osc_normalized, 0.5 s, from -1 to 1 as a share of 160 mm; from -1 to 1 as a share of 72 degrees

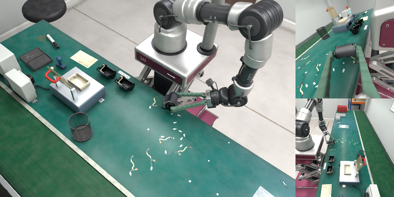R 237 191 57, 51 -79 -34, -86 -49 -14, 76. Camera 884 546 982, -49 -38 -78, -64 77 2

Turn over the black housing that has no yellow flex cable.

[0.023, 0.353, 0.133, 0.262, -0.369, -0.115, -0.35]
